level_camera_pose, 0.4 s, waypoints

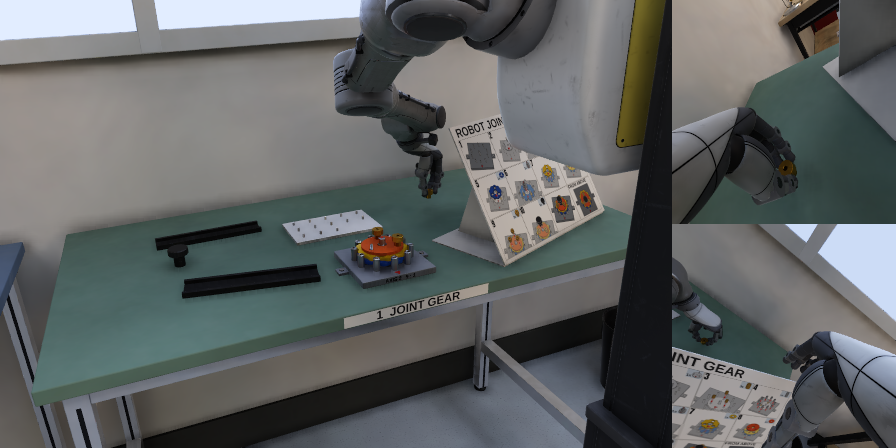R 502 161 1271, 0 100 0, -35 0 94, 104, tips 9 -10 133, 25 112 135, 7 113 135, -11 113 131. L 215 459 1360, 0 100 0, -63 0 -78, 16, tips 16 -34 134, 26 -65 135, 6 -67 135, -11 -44 66. Base. Camera 514, -2 37 93, 100 5 0
R625540568500600500465500594104t500500500i500500500m500500500r500500500 L554615590500600500437500422016t500500500i500500500m500500500r500500500 B500500500

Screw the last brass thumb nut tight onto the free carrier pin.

L536605577500600501463501407001t501481494i498510497m500509496r500499495
